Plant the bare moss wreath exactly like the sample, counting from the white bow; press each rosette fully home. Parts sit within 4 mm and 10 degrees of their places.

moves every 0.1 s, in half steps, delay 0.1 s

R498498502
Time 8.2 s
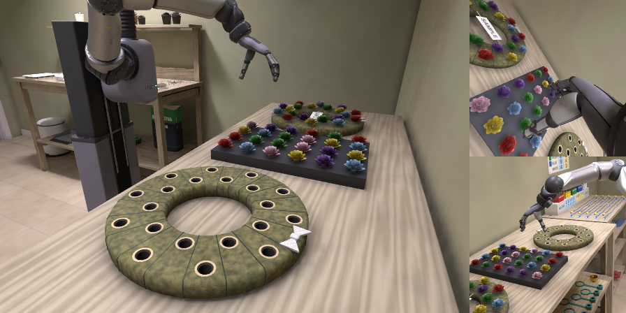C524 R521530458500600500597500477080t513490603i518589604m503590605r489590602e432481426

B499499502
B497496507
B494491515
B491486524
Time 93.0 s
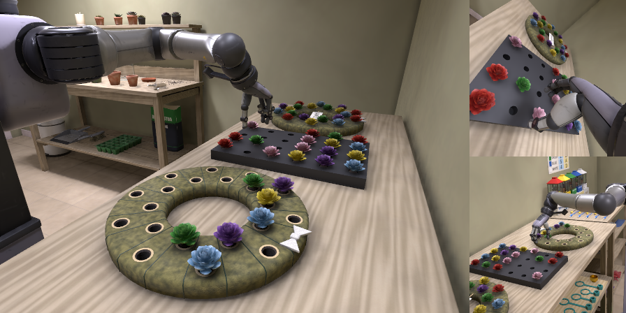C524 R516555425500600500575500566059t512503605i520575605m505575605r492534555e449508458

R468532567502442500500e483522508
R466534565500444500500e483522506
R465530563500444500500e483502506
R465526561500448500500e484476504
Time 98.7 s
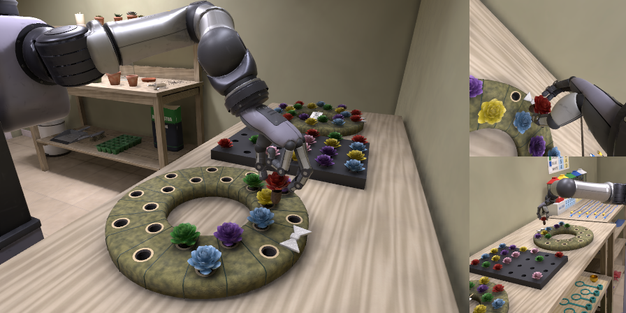C524 R520553341500600500582500443037t512514604i520562605m505564605r492535550e484496423

R479506433500538498500
R483502451498528498500
R486500466498520500500
R492502481498512500500
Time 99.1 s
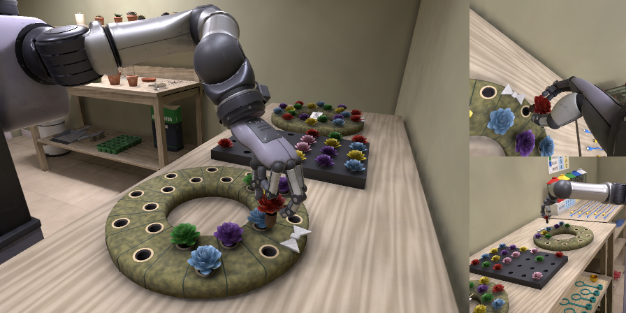C524 R516555327501600500565500424037t512514604i520562605m505564605r492535550e488499416

R496506493
hold
hold
hold
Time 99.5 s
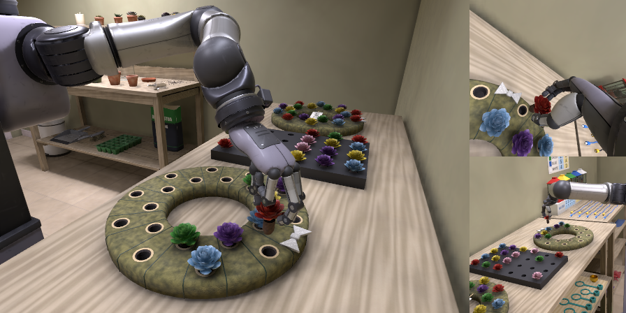C524 R515556326500600499562499421037t512514604i520562605m505564605r492535550e488499415

hold
R500516502
R502536502
R502550500
R500552500
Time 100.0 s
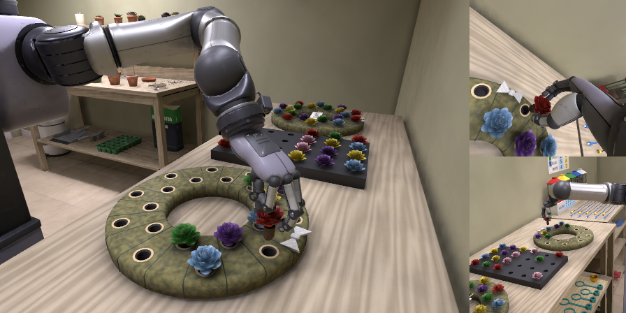C524 R516560326500600499562499421036t512514604i520562605m505564605r492535550e488500415

R498546500
R498538502
R498528500
R498520500
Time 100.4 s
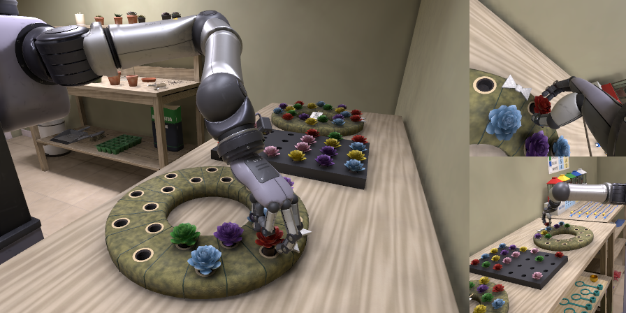C524 R516568326500600499562499421036t512514604i520562605m505564605r492535550e489502413

R498510500
hold
hold
Rt500505500i500496500
R498498502t500502500i500498500m500499500
